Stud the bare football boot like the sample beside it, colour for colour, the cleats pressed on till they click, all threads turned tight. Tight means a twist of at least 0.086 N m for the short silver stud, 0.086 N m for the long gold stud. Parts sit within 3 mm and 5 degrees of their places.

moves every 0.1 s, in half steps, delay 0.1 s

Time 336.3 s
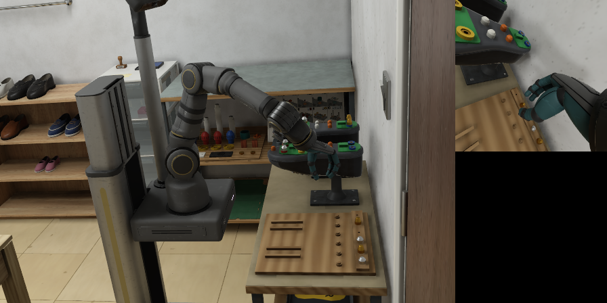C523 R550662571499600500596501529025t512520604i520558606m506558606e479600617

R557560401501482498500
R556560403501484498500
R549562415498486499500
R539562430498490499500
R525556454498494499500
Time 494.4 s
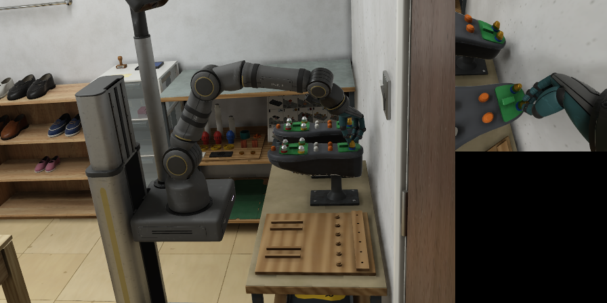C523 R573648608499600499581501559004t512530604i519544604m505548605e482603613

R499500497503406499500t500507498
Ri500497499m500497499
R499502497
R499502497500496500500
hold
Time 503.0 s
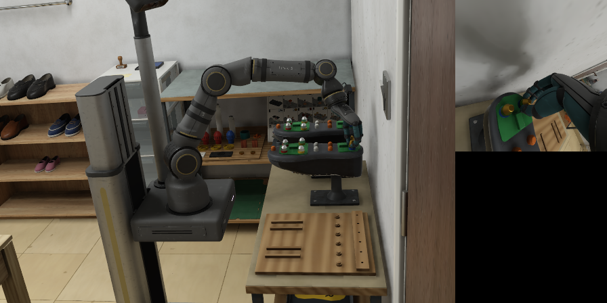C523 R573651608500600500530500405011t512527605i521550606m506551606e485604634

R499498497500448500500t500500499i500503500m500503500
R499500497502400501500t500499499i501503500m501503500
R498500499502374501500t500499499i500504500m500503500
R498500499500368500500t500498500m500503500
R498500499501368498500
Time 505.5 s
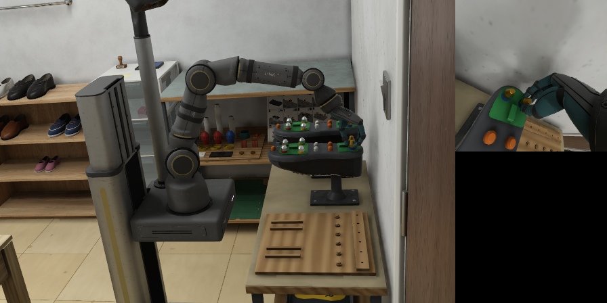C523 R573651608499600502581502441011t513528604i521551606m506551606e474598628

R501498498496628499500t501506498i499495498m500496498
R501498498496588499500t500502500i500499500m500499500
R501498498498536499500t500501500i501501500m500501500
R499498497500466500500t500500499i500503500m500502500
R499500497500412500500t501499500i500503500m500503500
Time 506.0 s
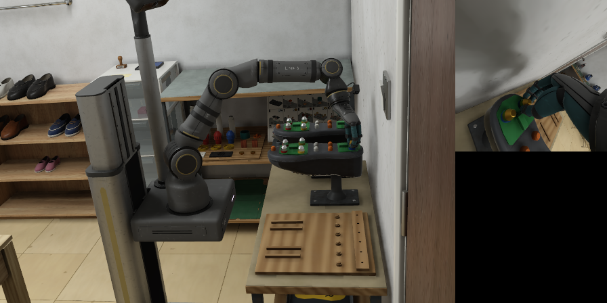C523 R573651608500600500524500403013t512526605i521551606m506551606e485605634

R498500499500380500500t501498499i500504500m500503500
R498500499500368500500t500498500i500504500m500504500
R498500499501368498500t499497500
R499500497501370498500
R501498498501370498500t499499500e496500445
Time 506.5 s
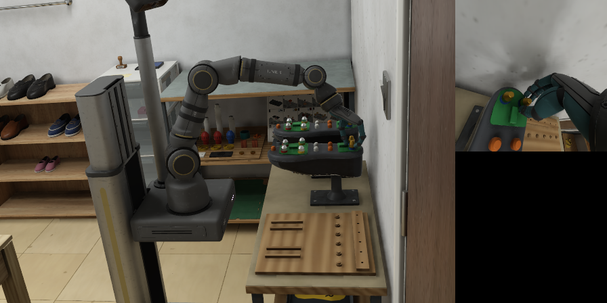C523 R573651608498600500592502461020t513523605i521556606m506556606e470596624

R504496498501370498500i499500500m500499500
R504496498502370497500t500501500i499499500
R503496499505366496500t500502500i499497500m500498500
R503496499504364498500t500505500i500494500m500494500
R503496499504366498500t500505500i500494500
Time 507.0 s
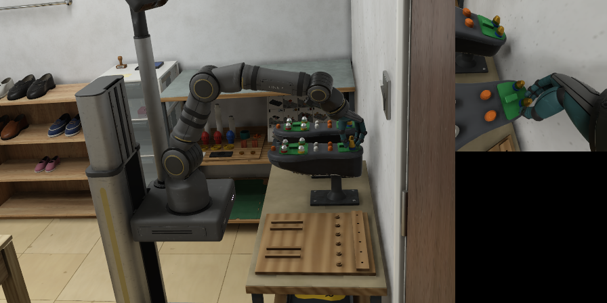C523 R573651608499600499582502557019t513524605i520555606m506555606e480603610

R501498498504402498500t500505500i500494500m500494500
R499500497503448499500t499500500i500494500m500499500
Rt500503499i499498499m499498499
Rt500507498i499496498m499495498
Rt501509497m499494497
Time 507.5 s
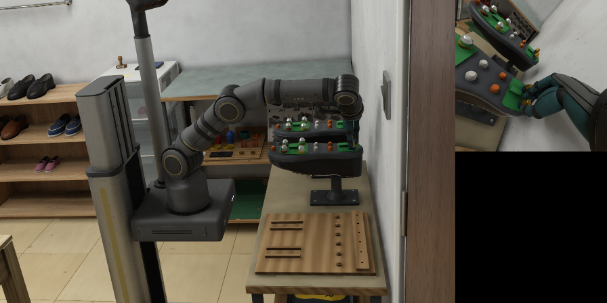C523 R573651608500600500541500591012t513526605i520550606m505551606e491612604

R499500497500504500500i499495498
R499500497500538500500
R500502500500582500500
R498502499500616500500t500507498m500496498
R498502499500630500500
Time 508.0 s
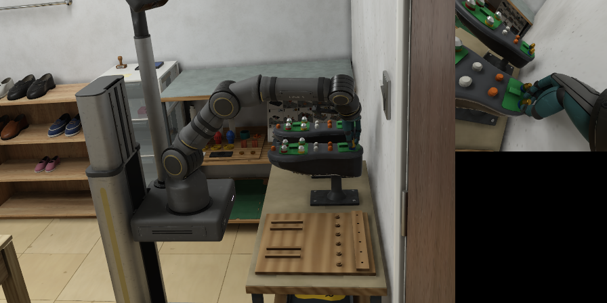C523 R573651608499600500566501575010t513527604i520550605m505550605e481603609

R498502499500632500500
R498500499498630499500
R498502499498628499500
R500500500498626499500e490494560
R501500498498628499500
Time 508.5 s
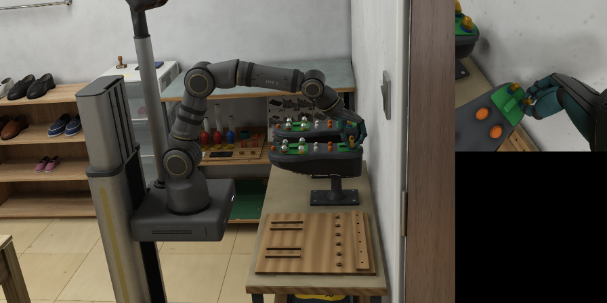C523 R573651608499600500599501484010t512528604i521551605m505551605e470596622

R501500498498632499500
R501500498497634498500
R501500498496634499500
R501500498496606499500t500503499i499498499m500498499
R500500500497562501500t500501500i500501500m500501500
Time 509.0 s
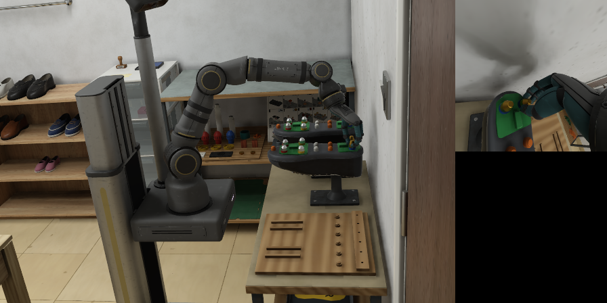C523 R573651608500600501539501408010t512527604i520550605m505550605e483603633

R498500499499494502500t500500499i500502500m500502500
R498500499499432502500t500499500i500503500m500503500
R498500499499390502500t500498500i500503500m500503500
R498500499500372500500t500499500
R498500499500368500500t500499500
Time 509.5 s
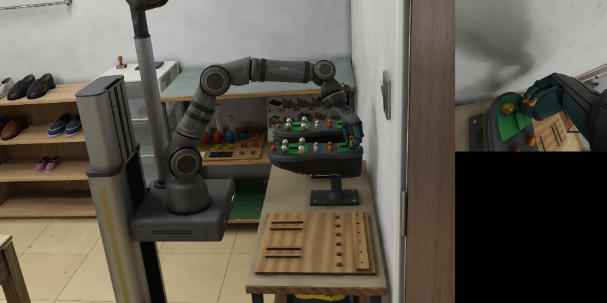C523 R573651608499600500563501423016t512525604i520554605m505554605e475598629

R499500497501368498500
R501498498501370498500e487496444
R502496497501372498500t500501500
R504496498501370498500
R503496499502368497500
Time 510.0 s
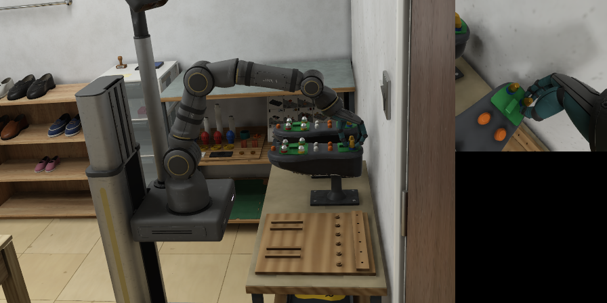C523 R573651607498600499599502511017t513525604i520555605m505555605e473597617

R503498499504364498500t500503500m500495500
R503496499504364498500
R501498498503384499500t500503500
R499500497503430499500t500501500i499499500m500500499
R498500499503492499500t500505498i499497499m500499499
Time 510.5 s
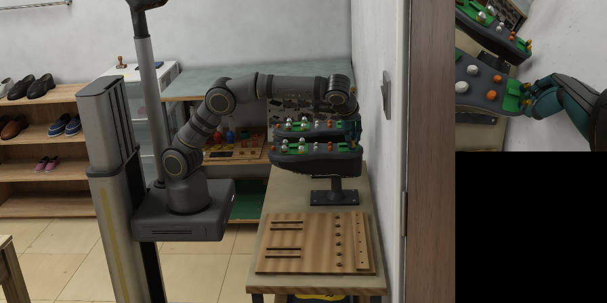C523 R573651607500600499547501588014t513526604i520555605m505551605e490611605

R498500499502556501500t500506498i499496499
R497500501500602500500t500503499i500498500m500499500
R497500501500626500500t501504500
R498500499500632500500t502504499i500498500m500498499
R500500500500632500500t502505499m500497499
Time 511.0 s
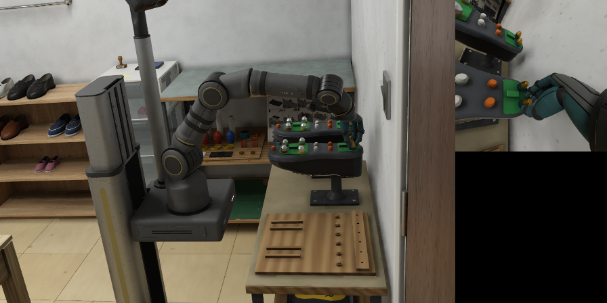C523 R573651607499600500587501550012t512527604i520553605m505552605e475599614

R500500500498630499500t502506498i499497499m500496498
R500500500498628499500e481490562
R502498501498628499500i499496499
R503498499498630499500
R503498499497632498500m500496499
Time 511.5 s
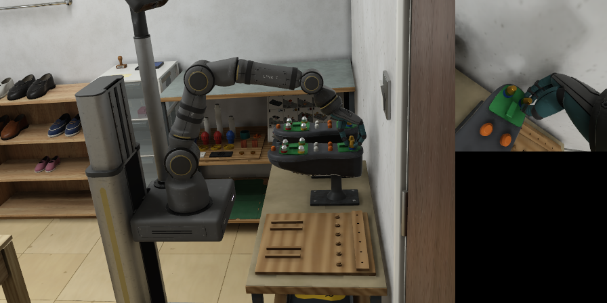C523 R573651608498600502589502454011t513529604i520553605m505552605e472597626

R502498497496634499500
R501498498496622499500t500503499i500498499m500498499
R501498498496580499500t500501500i500499500m500500499
R501500498497522501500t500501500i500502500m500502500
R501500498500454500500t501500500i500503501m500503501
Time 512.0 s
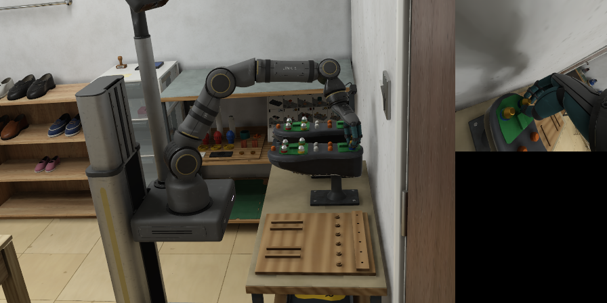C523 R573651608500600500525500403013t512526604i520552605m505551604e485605634

R501500498500404500500t501500500i500503500m500503501
R498500499500376500500m500502500
R498500499500368500500
R498500499500370500500
R499500494501372498500t498498500e476490446
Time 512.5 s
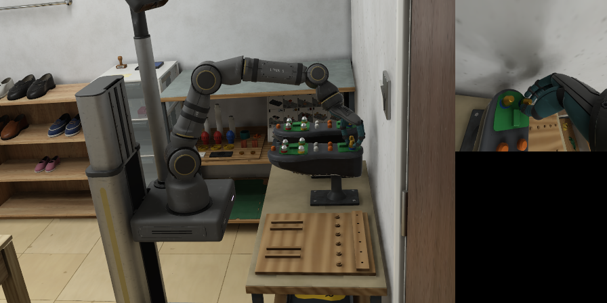C523 R573651608499600501585501448015t515528604i520555605m505554605e471596625

R501498496501372498500
R502496497502370497500
R503496499502368497500
R503496499504366498500t499500501i500497500m500501501
R503496499504364498500t500502501i500495500
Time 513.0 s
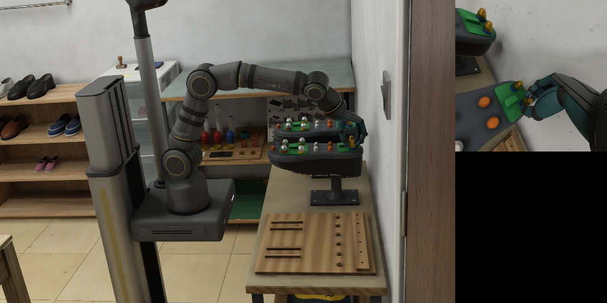C523 R573651608499600499590502543016t513526604i520556605m505554605e477600613

R502498497503372499500i500495500
R501500496503412499500t500499500i500495500
R499500497503464499500
R500500500502532501500t500505499i499497499m500497499
R500500500500586500500t500510497i499496498m500495498
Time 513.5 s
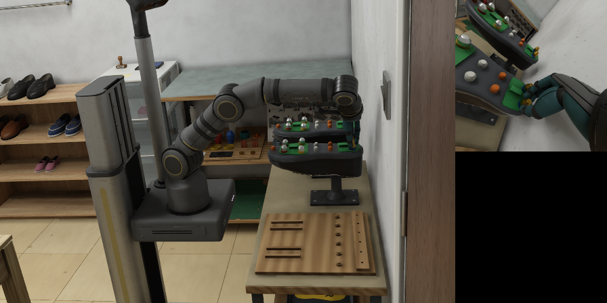C523 R573651608500600500544500590015t513525605i520551606m505555606e489610605

R498500499500620500500t500508499i499498499m500497499
R498500499498632499500
R498500499498632499500i499497499
R500500500498628499500t502507498i499495498m500498499
R501500498501626498500m500497499e472486558
